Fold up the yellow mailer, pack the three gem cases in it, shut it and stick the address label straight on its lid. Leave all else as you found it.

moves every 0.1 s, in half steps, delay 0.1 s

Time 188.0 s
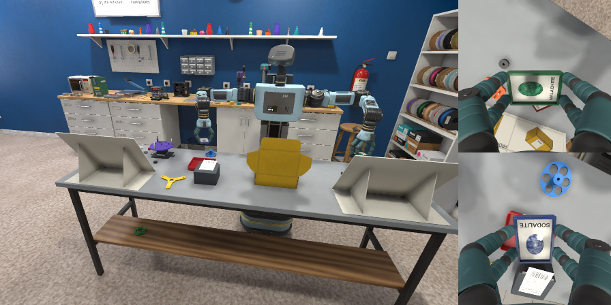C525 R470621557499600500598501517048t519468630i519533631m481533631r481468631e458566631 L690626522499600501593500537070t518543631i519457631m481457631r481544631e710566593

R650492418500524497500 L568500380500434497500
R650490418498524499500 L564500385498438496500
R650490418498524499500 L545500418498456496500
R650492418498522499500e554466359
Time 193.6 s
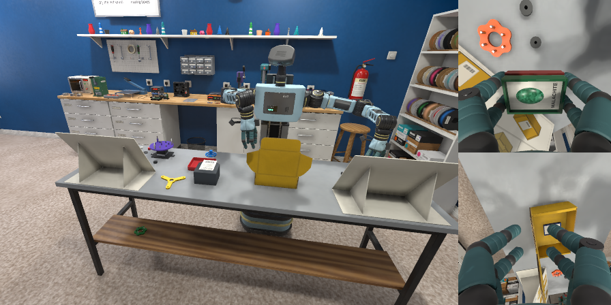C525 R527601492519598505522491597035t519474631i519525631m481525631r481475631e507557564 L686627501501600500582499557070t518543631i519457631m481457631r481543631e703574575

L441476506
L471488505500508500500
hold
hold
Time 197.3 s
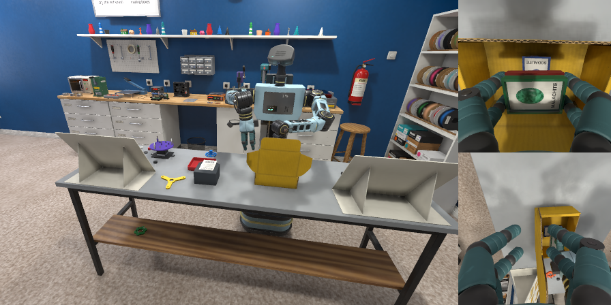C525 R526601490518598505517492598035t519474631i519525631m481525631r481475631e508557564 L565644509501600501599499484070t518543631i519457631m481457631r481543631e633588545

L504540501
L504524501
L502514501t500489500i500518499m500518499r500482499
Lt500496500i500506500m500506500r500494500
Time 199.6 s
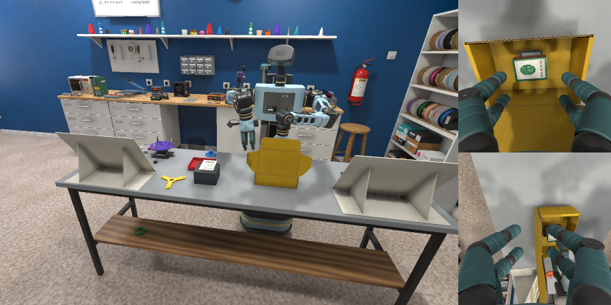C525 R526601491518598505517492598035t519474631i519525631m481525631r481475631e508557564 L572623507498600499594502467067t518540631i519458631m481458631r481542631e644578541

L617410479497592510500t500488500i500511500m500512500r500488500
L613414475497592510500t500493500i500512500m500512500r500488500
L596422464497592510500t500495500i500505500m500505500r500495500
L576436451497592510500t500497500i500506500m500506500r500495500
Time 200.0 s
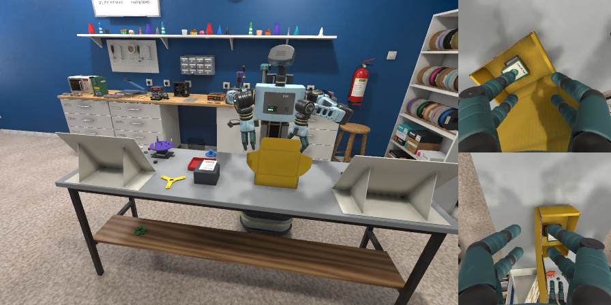C525 R526601490518598505517492598035t519474631i519525631m481525631r481475631e508557564 L590609504491600500566506425043t518529631i519470632m481470631r481530631e659574543

L548456431497592510500t500497499i500504499m500504499r500496499
L523472414497592510500t500492498i500512497m500512497r500488497
L505486401494592511500t500497500i500505499m500505499r500495499
L496492399494588511500t500501500i500500501m500499500r500501500
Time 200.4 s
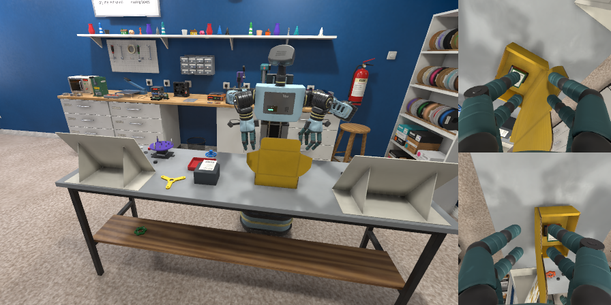C525 R526601490518598505517492598035t519474631i519525631m481525631r481475631e508557564 L598602492485599505519508402030t518523630i519477630m481477630r481523630e655569542

L495496429494562508500t500504501i500496501r500504501
L498498465495534503500m500496501
L500500490
hold
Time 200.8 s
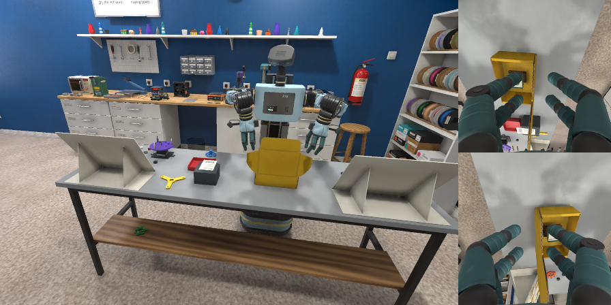C525 R526601490518598505517492598035t519474631i519525631m481525631r481475631e508557564 L597601481483598509485506401035t518526631i519475631m481475631r481525631e644565541

hold
hold
R507536516494500501500e456510513 L492536509497500500500
R517568527489500501500t500505500i500495500m500495500r500505500e423522528 L489568517494502501500t500495500i500505500m500505500r500496500
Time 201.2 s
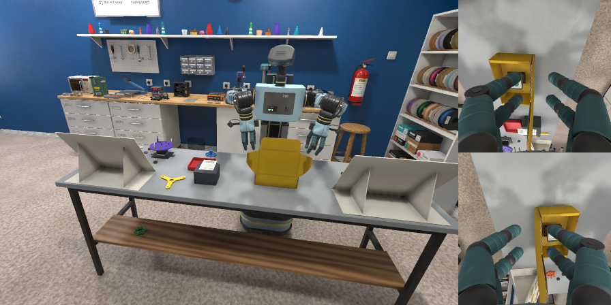C525 R526601490518598505517492598035t519474631i519525631m481525631r481475631e507557564 L597601480484598508484505401035t518526631i519474631m481475631r481525631e645566541

R519582528489500501500 L486582517
R517568521t500505500m500495500r500506500 L489568514m500505500r500496500
R510546510t500505500i500495500m500495500r500506500 L492544509t500495500i500505500m500505500r500496500
R506528505t500505500i500495500m500495500r500506500 L496528505t500495500i500505500m500505500r500496500
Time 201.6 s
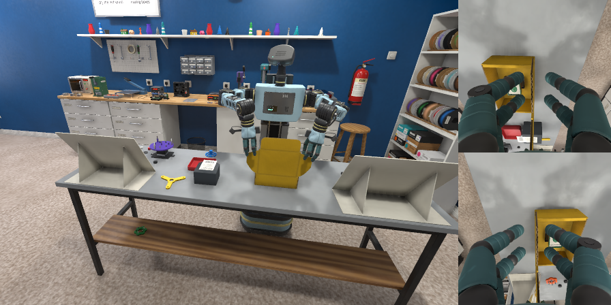C525 R529613494517599500517498599026t519479631i519521631m481521631r481480631e497561567 L595613482484598506483503401026t518521631i519479631m481479631r481521631e648573541

Rt500505500i500495500m500495500r500506500 Li500505500m500505500r500496500
Rt500505500i500495500m500495500r500506500 L500506503t500495500i500505500m500505500r500496500
R500500503t500505500i500495500m500495500r500506500 Lt500495500i500505500m500505500r500496500e497496500
Rt500505500i500495500m500495500r500506500 Lt500495500i500505500m500505500r500496500
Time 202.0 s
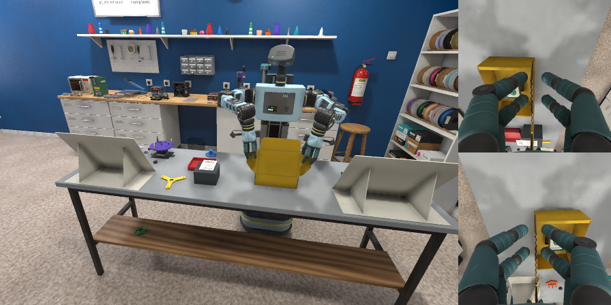C525 R529615494517599500517497599014t519485631i519516631m481515631r481487631e497562568 L595616482483598506483503401015t518515631i519484631m481485631r481517631e648574541

Rt500505500i500495500m500495500r500506500 Lt500495500i500505500m500505500r500496500
Rt500505500i500495500m500495500r500506500 Lt500495500i500505500m500505500r500496500
Rt500505500i500495500m500495500r500505500 Lt500495500i500505500m500505500r500496500
R501498506500504500500t500505500i500495500m500495500 L501498506500496500500t500495500i500505500m500505500r500499500
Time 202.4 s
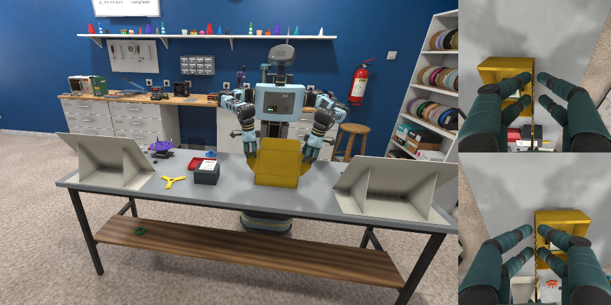C525 R529616494517599500517497599003t519491631i519510631m481510631r481493632e497562567 L595616482483598506483503401004t518509631i519490631m481490631r481513631e649573541

R502498510500520500500t500501500i500499500m500498500r500503499 L500498510500480500500t500496500i500505500m500500499r500502500
R505498517499540502500t500505497i500492496m500492496r500510495 L500498516498460499500t500497499i500504498m500505498r500497499
R508500522499564502500t500509495i500485492m500485492r500517491 L500498523500436497500t500493496i500511494m500512494r500489496
R513498526499582502500t500512493i500481490m500481489r500520488e467486522 L497498529500418497500t500488493i500518490m500519490r500482492
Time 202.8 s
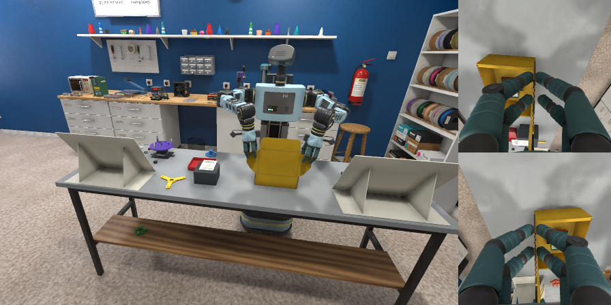C525 R530615495516599497530498595000t519493631i519508631m481509631r481494631e493562569 L595616483483599503496502400000t518508632i519492631m481491631r481511630e652574542

R517498529502596501500i500483491r500519490 L494498533501404498500t500487493m500519490r500483492e533510506
R523498529502604501500m500481490 L490498535500396497500m500517491r500487493e526506506
R528498525502608501500i500485492r500518490 L484498533500390497500t500488494e515500504
R532498521502610501500 L479498529500390497500e497502500
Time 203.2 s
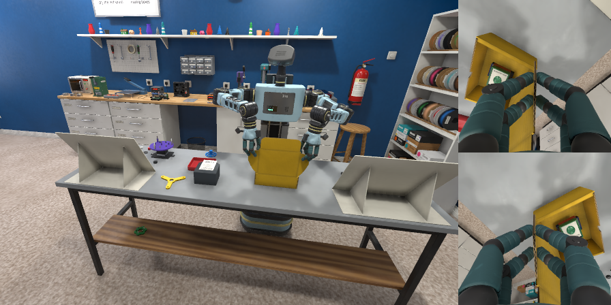C525 R532615499511599489574499567000t519493630i519507630m481508631r481495631e489558572 L594616488486599494548501412000t518507631i519493630m481493630r481507629e658576543

R532498515502608501500 L474498526501392498500
R532498511500602503500 L472498521501398498500
R531498507500592503500 L473498517500408500500
R527498504499582502500 L476498514498418499500
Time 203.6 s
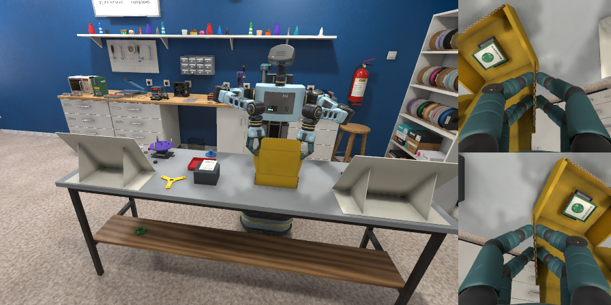C525 R537615501502599485599500514000t519493630i519507630m481508631r481495631e492555571 L590616492493599487589501455000t519507631i519493630m481493630r481507629e655576542

R522500508494566501500 L480500515494434501500
R518502512486550502500 L485502519487450503500
R514508524473530504500 L493508528475470506500
R511514537462516506500e466482526 L503514538462484506500
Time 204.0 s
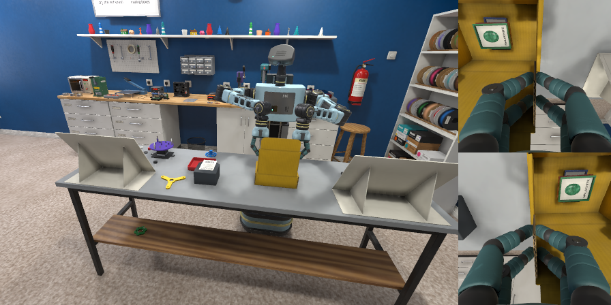C525 R540616502495598482597500477000t519493630i519507630m481508631r481495631e493554571 L587616494498598482599500490000t519507631i519493630m481493630r481507629e654578542

R510522549451506507500e455486533 L508522547453496508500
R510528554445500507500 L510528554446500510500
R510534554443500510500 L509534553443500510500
R510540552441500509500 L508540550442500512500
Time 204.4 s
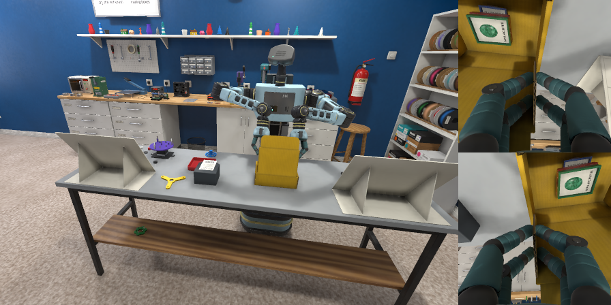C525 R541619508490589456596498473000t519493630i519507630m481509631r481495631e486552576 L588619500495589456600502493000t519507631i519493630m481493630r481507629e665582546

R509544546443500510500 L508544545443500510500
R509544540444500509500 L507546542444500512500
R508544535447500509500 L507546536447500509500e524536522
R507542529451500507500 L506544531451500510500
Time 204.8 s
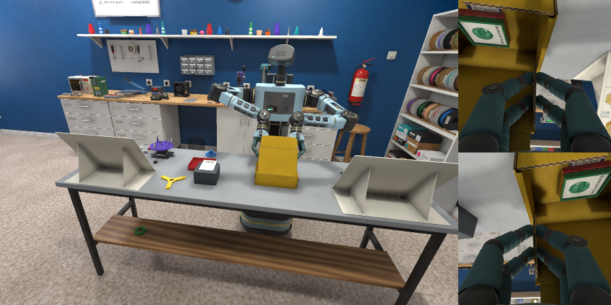C525 R542626515485570430597495475000t519493630i519507630m481509631r481495631e485558576 L589626507490570429599506492000t518507631i519493630m481493630r481507629e671589550

R507538523457500506500 L506540525458500507500
R505532519465498505500e523542480 L502534520465500505500
R504520514476498504500e520526485 L502524514476500504500
hold
